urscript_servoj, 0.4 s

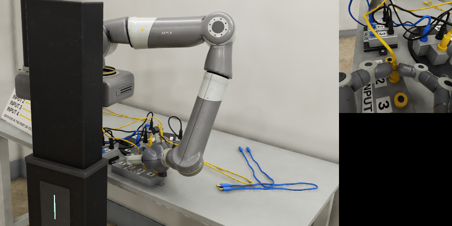R joints 74 76 -18 117 17 88 -137, 145 -116 64, 43 85 -31, 89 -46 -2, 6, tips 0 -17 158, 30 94 176, 0 13 161, -30 96 176. Torso joints 882. Base. Camera -1023 -729 636, 88 38 -30, 41 -91 6
servoj([1.2979, 1.3297, -0.3186, 2.0425, 0.2990, 1.5344, -2.3952])
rq_move(245)
set_thumb([0.000, -0.017, 0.158])
set_index([0.030, 0.094, 0.176])
set_middle([0.000, 0.013, 0.161])
set_ring([-0.030, 0.096, 0.176])
set_torso([0.882])
set_base([0.000, 0.000, 0.0000])

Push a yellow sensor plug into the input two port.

servoj([1.2963, 1.3420, -0.3174, 2.0275, 0.2952, 1.5402, -2.3857])
rq_move(255)
set_thumb([0.000, 0.001, 0.147])
set_middle([0.000, -0.015, 0.141])
set_ring([-0.030, 0.095, 0.177])
set_base([0.000, 0.000, 0.0003])
